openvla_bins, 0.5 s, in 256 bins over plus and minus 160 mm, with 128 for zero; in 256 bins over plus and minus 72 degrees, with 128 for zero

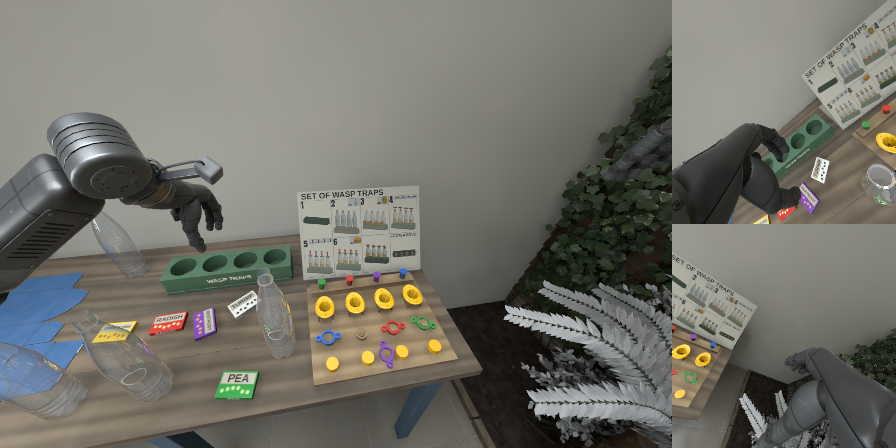R 440 -46 331, 0 80 60, 8 -60 80, 96, tips 15 -12 123, 21 106 124, 4 106 125, -13 107 122, -28 104 102. L -251 21 463, 0 81 59, 7 59 -80, 50, tips 15 -14 124, 24 -79 125, 6 -79 125, -10 -40 66, -22 -39 60. Base. Head 0 36. Camera 644, 0 -80 -59

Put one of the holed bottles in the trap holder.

129 127 133 127 128 128 255 128 128 128 128 128 128 128 128 128 128 128 128 128 128 128 129 127 132 128 128 128 132 128 128 128 128 128 128 128 128 128 128 128 128 128 128 128 106 124 130 128 128
